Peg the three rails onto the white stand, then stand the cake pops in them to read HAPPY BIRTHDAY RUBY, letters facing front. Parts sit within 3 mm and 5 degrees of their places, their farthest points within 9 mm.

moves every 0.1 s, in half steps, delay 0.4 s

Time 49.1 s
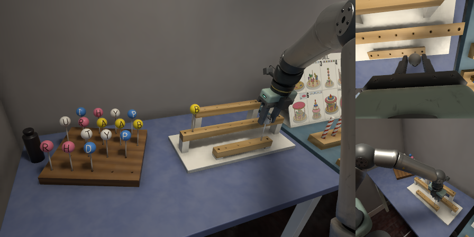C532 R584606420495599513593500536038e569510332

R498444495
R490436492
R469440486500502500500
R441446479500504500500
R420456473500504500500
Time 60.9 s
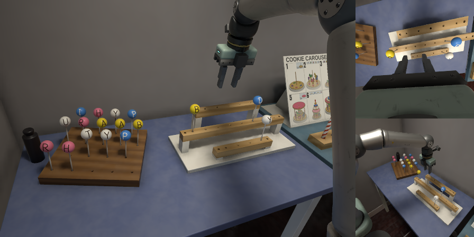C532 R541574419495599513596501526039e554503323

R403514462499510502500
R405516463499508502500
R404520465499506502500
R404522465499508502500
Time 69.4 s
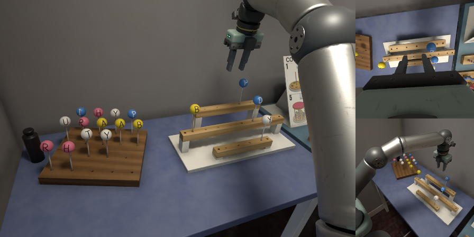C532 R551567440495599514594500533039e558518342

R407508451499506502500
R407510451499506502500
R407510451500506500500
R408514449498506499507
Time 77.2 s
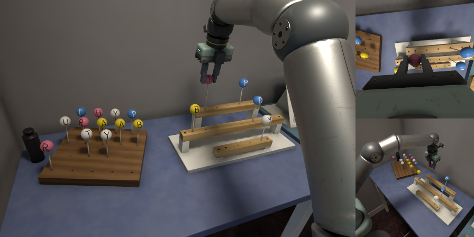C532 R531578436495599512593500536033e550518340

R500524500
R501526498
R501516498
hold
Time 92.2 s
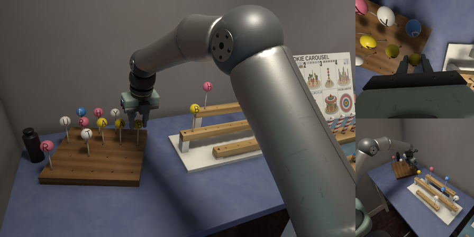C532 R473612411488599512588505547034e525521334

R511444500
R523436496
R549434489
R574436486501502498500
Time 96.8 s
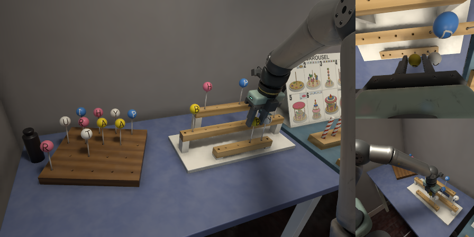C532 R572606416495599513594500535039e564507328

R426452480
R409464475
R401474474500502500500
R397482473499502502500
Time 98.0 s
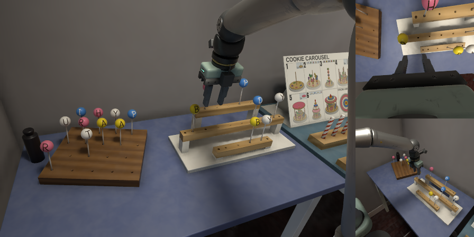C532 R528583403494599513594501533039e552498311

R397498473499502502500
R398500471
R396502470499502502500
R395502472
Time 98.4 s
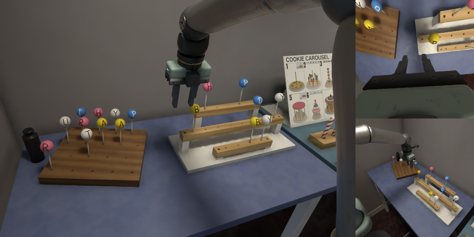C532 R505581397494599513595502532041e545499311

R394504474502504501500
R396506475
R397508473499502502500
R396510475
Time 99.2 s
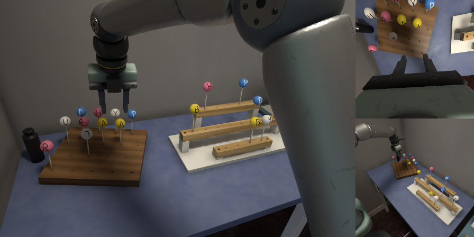C532 R459583385493599513596503528046e525507314

R401530479
R414540484
R431548490
R460550497
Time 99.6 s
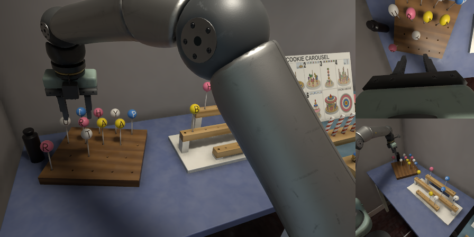C532 R436586379493599512596504527046e511517317

R484544502
R496524505
R499508502
hold
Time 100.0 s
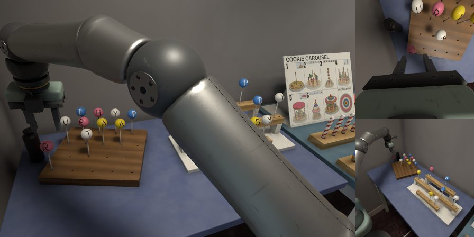C532 R417594376492599513596504526046e497531318

hold
R499516502
R496534505
R496542505
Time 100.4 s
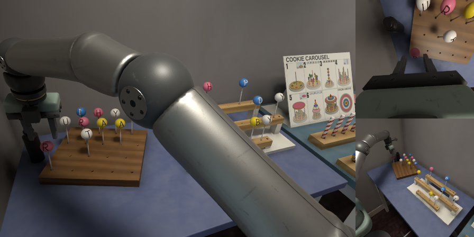C532 R415601376492599513596505526046e495535319

R496538505500500500497
R499530504500500500496
R499526504
R499514502500500500497
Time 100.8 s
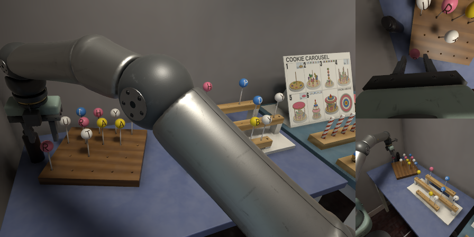C532 R414604377491599513596505526046e494536320

R499504502
R500500500499500502497
R500500500
R500498500500500500497
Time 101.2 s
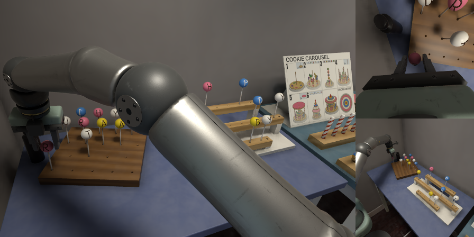C532 R414611378492599513596505526042e493539321

hold
R500498500
R500482500500500500497
R502462501
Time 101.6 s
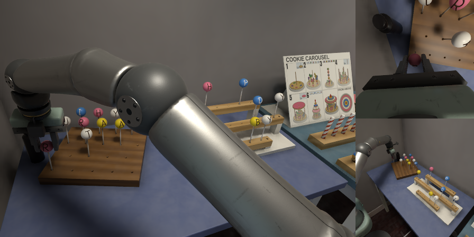C532 R414612378491599513596506526036e493539321

R509448504500500500496
R521442506500500500509
R549440513
R575442516
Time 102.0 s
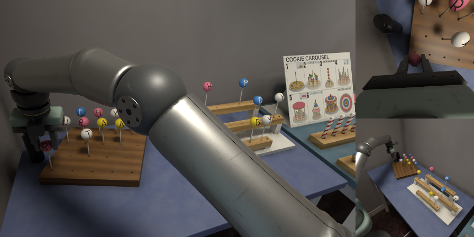C532 R414610378491599513596505526032e493538321

R593450521499498497500
R598462523
R603468523501498498500
R603470521501498498500
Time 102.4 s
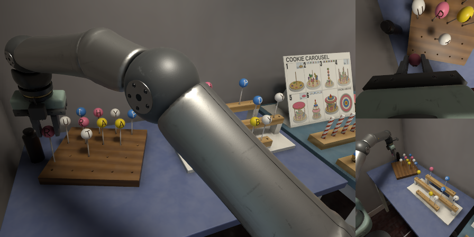C532 R419598379491599513596505526033e498531320

R603474523499498497500
R603476523499498497500
R605476522
R605478522500496500500
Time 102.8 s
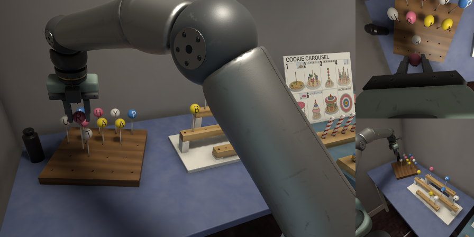C532 R440589384492599513596505528033e513516318

R605480523
R603480523499498497500
R603482521499498497500
R605484523501498498500
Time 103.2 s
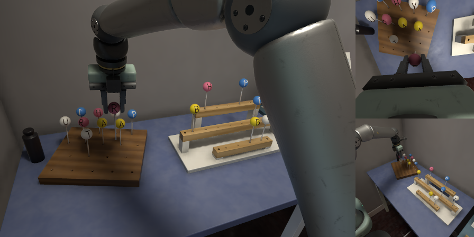C532 R464583389492599513596504529033e527507315

R606484526501498498500
R604486530499498497500
R602490535499496497500
R601492539
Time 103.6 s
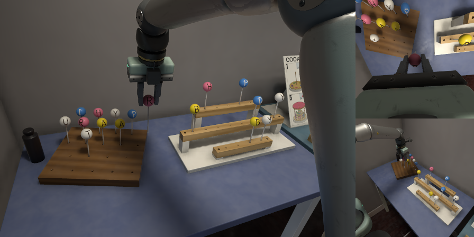C532 R486579394493599512595503531033e538501312

R598496547
R595502554501498498500
R588510562
R579520567
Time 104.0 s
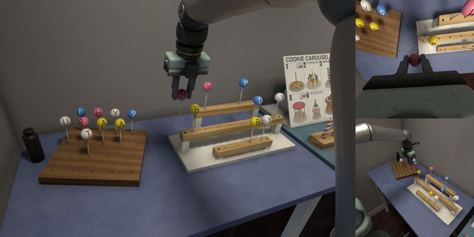C532 R510576400494599512594502534033e547499311

R566534562
R552544548500498500500
R532544528
R513542511
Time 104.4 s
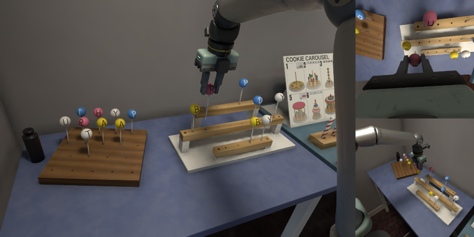C532 R531576412494599512594501535033e552501318

R502526501
hold
R500500500
R500500500
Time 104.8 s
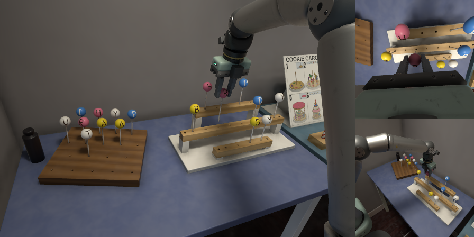C532 R542585423494599511593502536033e555507328

hold
hold
R498506499503500499500
R498514499
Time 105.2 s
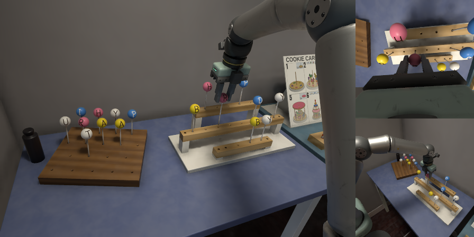C532 R543588423494599512593501536033e554507329

R501520498
R501522498
R500524500
R500524500
R500516500
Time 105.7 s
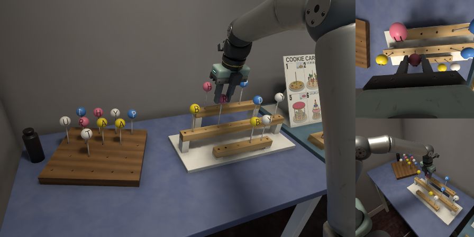C532 R542590423495599513593500536033e554507328

hold
hold
R500502500500500500510
R500502500500500500506
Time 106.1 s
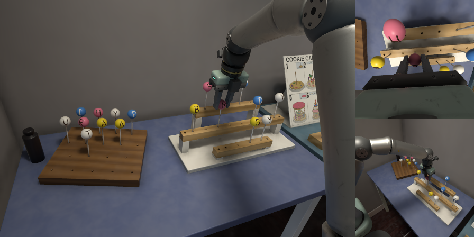C532 R543595423495599513593500536033e554508330

hold
hold
R501496498
R501476498
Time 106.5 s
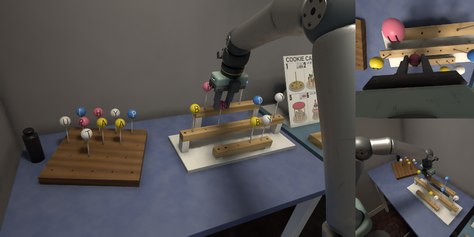C532 R543596423495599513593500536043e554508330

R500454496
R496440494
R484438492500498500500
R458442486500494500500
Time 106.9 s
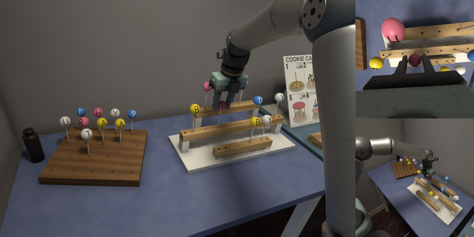C532 R543596423495599513593500536039e554508330

R432450476500492500500
R414462473499492502500
R406476472499492502500
R401492472499490502500
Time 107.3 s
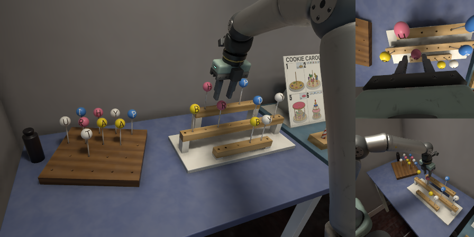C532 R541584421495599513593500536039e554505326

R399498472499488502500
R399504472499488502500
R399512473499488502507
R399516474501488503500
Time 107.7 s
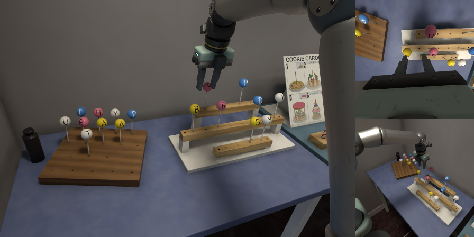C532 R524575416493599513591501542039e549503321

R401516472501488503500
R401516472499488502500
R401520474499488502500
R401522474500488504500
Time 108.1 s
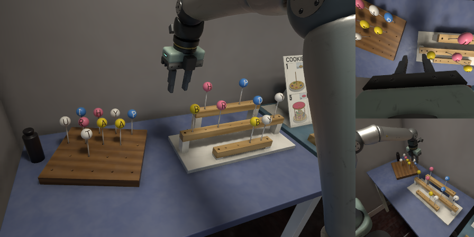C532 R501576409491599512587502550046e543504321

R401520472500488504500
R403520473499488502500
R401522472499488502500
R403528473501490503500
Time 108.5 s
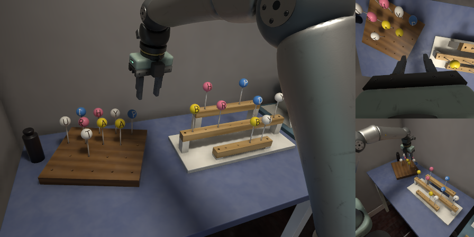C532 R479580404488599511582503558046e534507322

R409534475501492503500
R419546481499494502500
R436554488499494502500
R463554496
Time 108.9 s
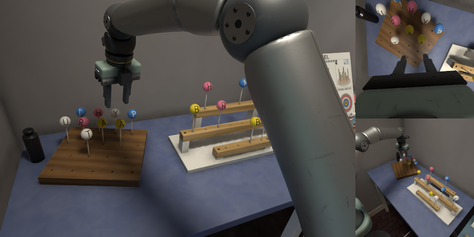C532 R457584397486599509576505565046e525513324

R484544502
R495526502
hold
hold
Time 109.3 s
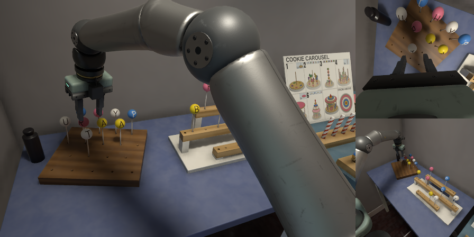C532 R440594393484598508572506569046e514522327

hold
R497518501
R495534502
R494540504
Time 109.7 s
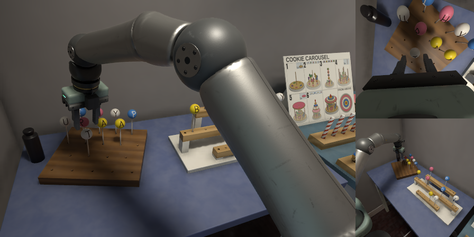C532 R437601393484598508572506569046e512525328

R494538504500498500497
R495532502
R495526502500500500497
R497514501
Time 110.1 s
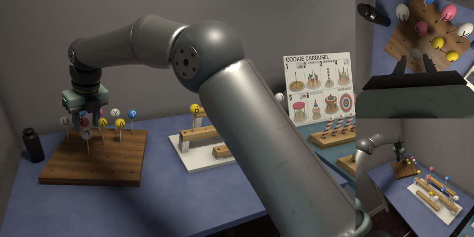C532 R437604394484598508572506569046e511526329

R500504500500500500497
hold
R500498500500500500497
hold
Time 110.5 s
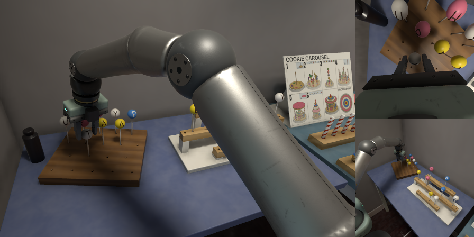C532 R436611394484598508571506570040e510529331

R500500500500500500497
R500498500
R500482500
R502460501
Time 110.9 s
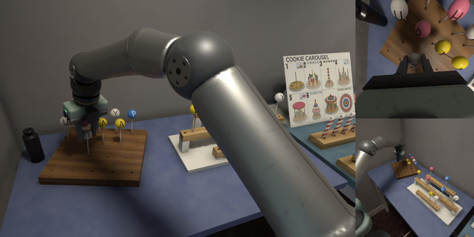C532 R436612394484598508571506570034e510529331

R511442504500502500500
R522432511
R547430518501504498500
R572432524501506498500
R587440530500508500500
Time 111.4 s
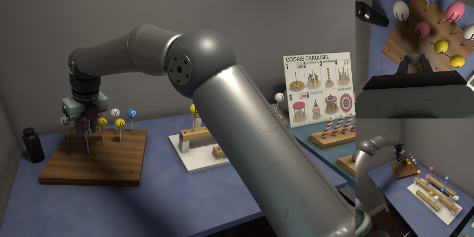C532 R436608394484598508571506570033e510528330

R593448532498508499500
R595454532499508497500
R597458533501508498500
R597458531501508498500
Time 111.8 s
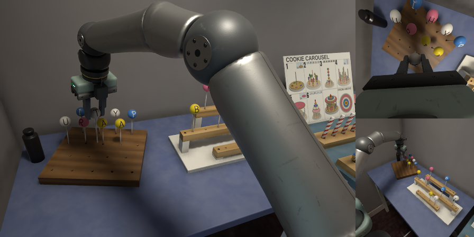C532 R446593398485598509574505568033e517521328

R598458530499510497500
R598456530499510497500
R597458531499510497500
R598458530499510497500
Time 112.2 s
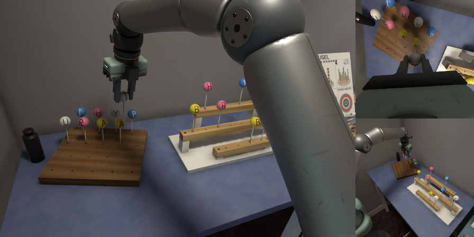C532 R464583404486598510577505563033e528513327

R598458530501510498500
R598458529501510498500
R599462528499510497500
R601468527499510497500
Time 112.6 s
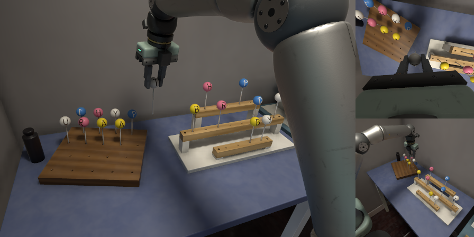C532 R488572412488599510582504557033e538509326

R603470527501510498500
R605478528501510498500
R604490525498510499500
R601506522498508499500
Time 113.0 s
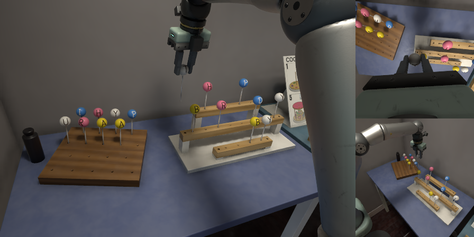C532 R510563418490599511586503550033e545507326

R595524520501508498500
R580552514501508498500
R561576509501506498500
R539592504501506498500
